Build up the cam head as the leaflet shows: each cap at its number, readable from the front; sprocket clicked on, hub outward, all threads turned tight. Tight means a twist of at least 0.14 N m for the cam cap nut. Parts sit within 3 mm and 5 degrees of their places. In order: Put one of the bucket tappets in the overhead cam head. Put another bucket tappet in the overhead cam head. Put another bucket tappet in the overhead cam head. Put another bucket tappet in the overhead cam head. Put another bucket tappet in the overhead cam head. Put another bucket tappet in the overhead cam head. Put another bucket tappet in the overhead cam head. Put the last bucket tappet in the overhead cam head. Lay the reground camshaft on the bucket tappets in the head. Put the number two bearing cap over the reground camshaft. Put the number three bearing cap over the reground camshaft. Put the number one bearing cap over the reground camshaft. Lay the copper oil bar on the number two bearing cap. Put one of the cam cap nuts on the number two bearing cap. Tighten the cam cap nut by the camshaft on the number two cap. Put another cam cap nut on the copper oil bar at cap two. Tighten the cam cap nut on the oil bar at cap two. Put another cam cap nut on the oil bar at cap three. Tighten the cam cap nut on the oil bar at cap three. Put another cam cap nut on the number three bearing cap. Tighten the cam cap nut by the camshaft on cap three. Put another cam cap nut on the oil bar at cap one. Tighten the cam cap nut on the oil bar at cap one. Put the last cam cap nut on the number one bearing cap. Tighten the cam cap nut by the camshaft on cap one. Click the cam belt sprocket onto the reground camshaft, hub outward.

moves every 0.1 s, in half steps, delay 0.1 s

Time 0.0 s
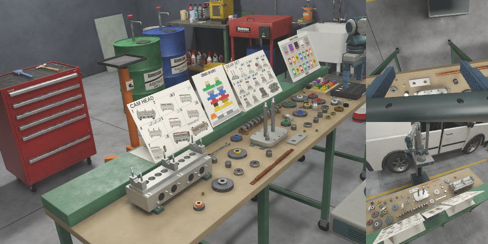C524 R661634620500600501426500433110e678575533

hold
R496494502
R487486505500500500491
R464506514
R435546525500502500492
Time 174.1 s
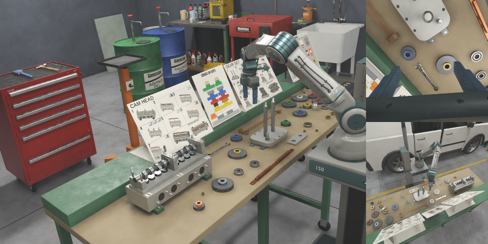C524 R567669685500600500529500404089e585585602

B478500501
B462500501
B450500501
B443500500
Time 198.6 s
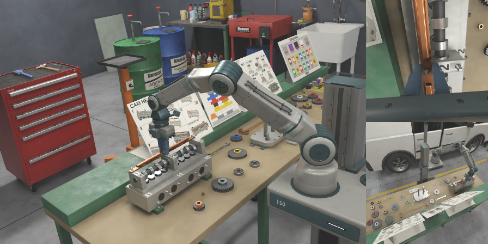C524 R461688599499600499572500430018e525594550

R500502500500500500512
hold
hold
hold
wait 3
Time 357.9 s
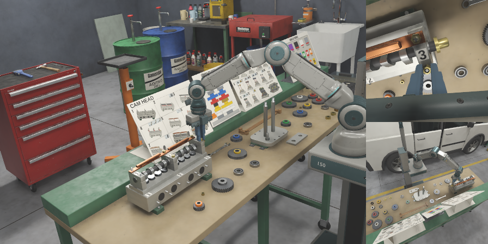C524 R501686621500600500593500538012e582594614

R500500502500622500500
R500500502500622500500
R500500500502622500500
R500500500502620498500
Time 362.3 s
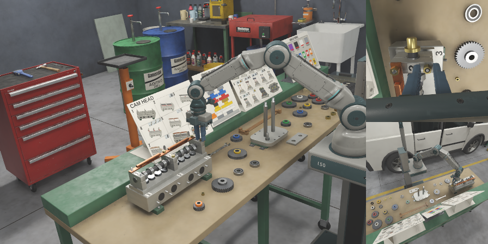C524 R501686621500600500589500454020e581593609

R502500502500378500500e508506539
R500500502500378500500
R500500502498380500500
R500500500498384498500
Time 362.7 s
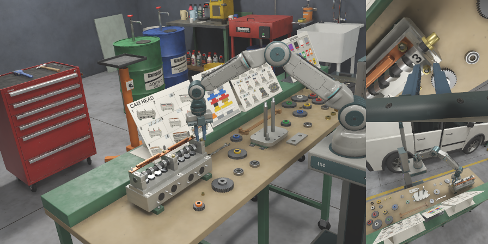C524 R501686621500600500592500538020e583594616

R502500500500404500500
R500500500500430500500
R500500498500462500500
R500502500500486500500
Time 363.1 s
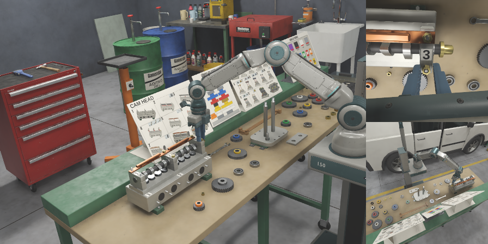C524 R501686621500600500552500585020e583596620

R500500500
hold
R500500500500500500480
hold
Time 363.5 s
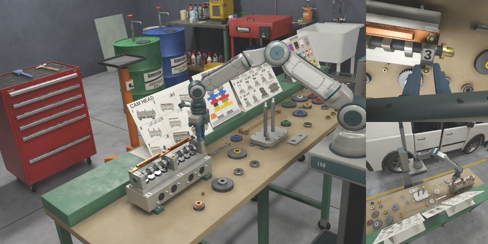C524 R501686621500600500550500586020e583596620

R500500498
hold
R502500502500506500500
R502500502500526500500
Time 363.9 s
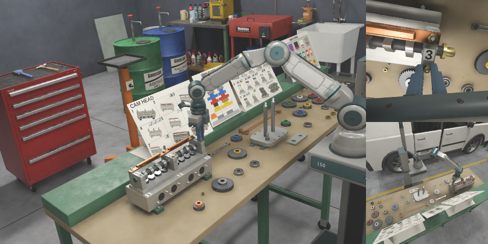C524 R501686621500600500550500586012e583596620

R502500502500550500500
R502500502500582500500
R502500502500608500500
R502500500502620500500
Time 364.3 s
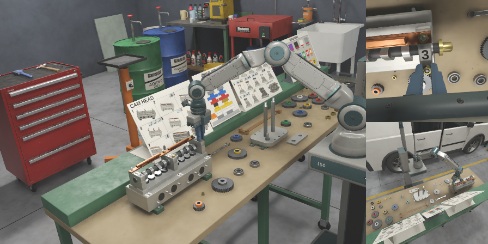C524 R501686621500600500582500557012e583594616

R500500500502622500500
R500500500502620498500
R500500500500620500500
R500498498500620500500
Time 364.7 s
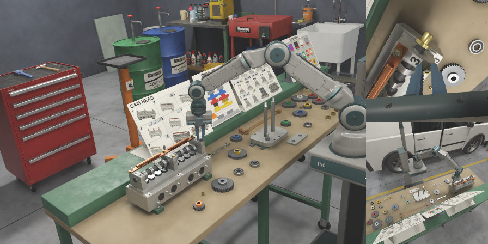C524 R501686621500600500596500474012e582593610

R500498498502622500500
R498498498502622500500
R498498498500620500500
R498498500500620500500
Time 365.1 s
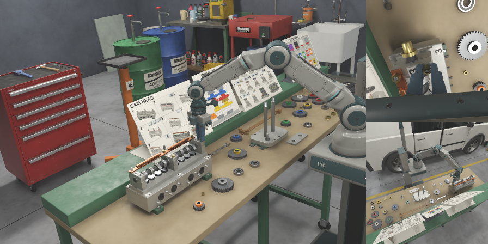C524 R501686621500600500541500409012e580593603

R498498500500620500500
R498498500500620500500
R498498498502622500500
R498498498502622500500
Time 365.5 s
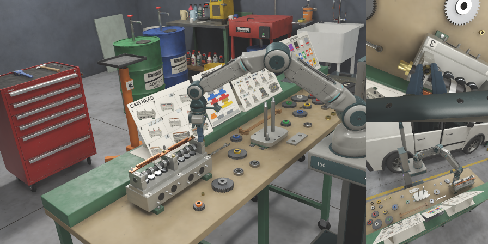C524 R501687621500600500457500410012e579594596

R498498498502620500500
R498498498500620500500
R498498498500620500500
R498498498502620500500
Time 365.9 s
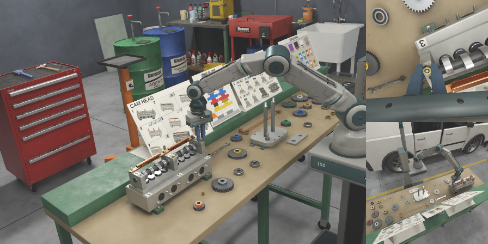C524 R501687621500600500403500475012e577596590

R498498498502622500500
R498498498500622500500
R498498498500616500500
R498498496500596500500
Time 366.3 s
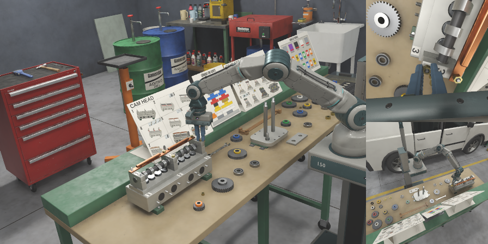C524 R501687622500600500419500558012e575599584

R498498496502570500510
R498498496500538500508
R500498496500514500500
hold
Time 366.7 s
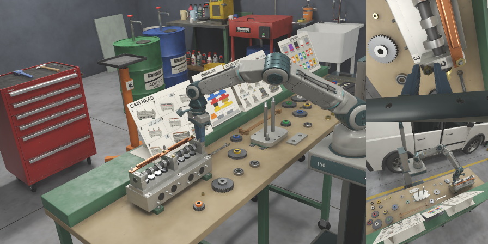C524 R501686621500600500450500587022e574600581

R500500502500496500500
R500500502500476500500
R500500502500448500500
R502500502500416500500
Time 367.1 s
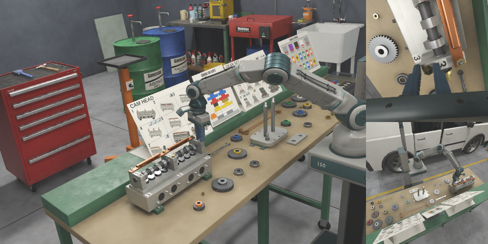C524 R501686621500600500441500581020e575599583

R502500500500394500500
R500500500500382500500
R500500502498380500500
R500500502498380500500
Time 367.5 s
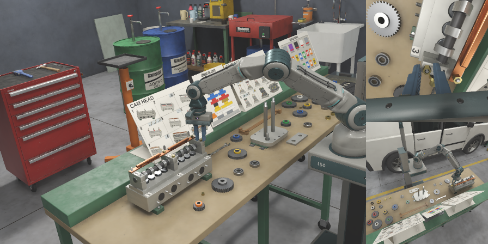C524 R501687621500600501402500518020e576596588

R500498500500380500500
R502498498500378500500
R502500498500378500500
R500500502498378500500
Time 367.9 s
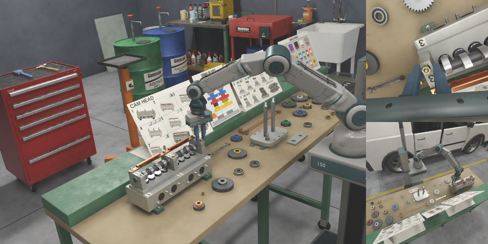C524 R501686621500600500423500436020e578594595

R500500500498380500500
R500500500500380500500
R500500500500380500500
R500500500500378500500
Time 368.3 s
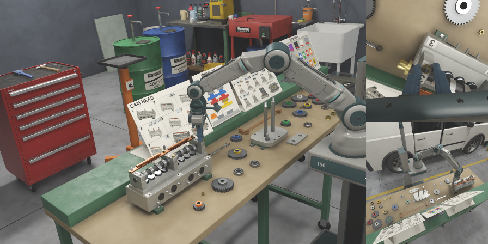C524 R501686621500600500500500400020e580593601

R500500502500378500500
R502500500500380500500
R502500500500380500500
R500500500498380500500
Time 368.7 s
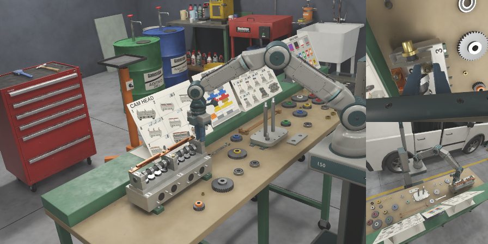C524 R501686621500600500576500436020e581593607

R500500502498380498500
R500500502500380500500
R500500500500378500500
R502500500500378500500
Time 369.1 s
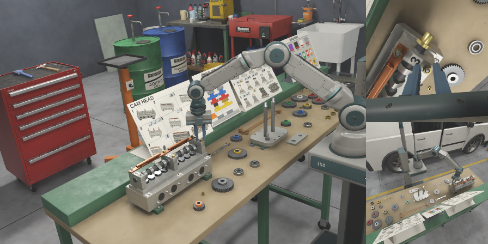C524 R501686621500600500599500517020e582594614

R502502500498384500500
R500500500498404500500
R500500500500430500500
R500500500500462500500
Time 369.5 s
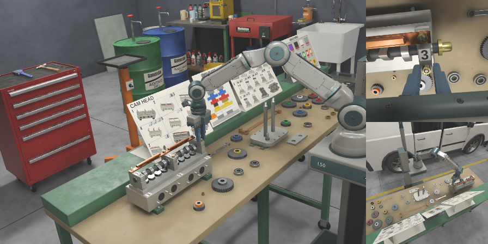C524 R501686621500600500560500580020e583595619

R500500500500486500500
hold
R500500500
R500500500500500500480
hold
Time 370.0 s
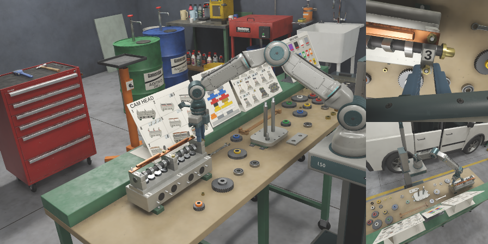C524 R501686621500600500550500586020e583596620

R500500500
hold
R502500500500504500500
R502500502500524500500
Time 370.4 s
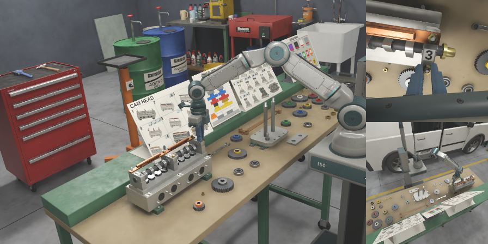C524 R501686621500600500550500586012e583596620

R502500502500548500500
R502500502500578500500
R502500500502600500500
R502500500502612498500e495494475
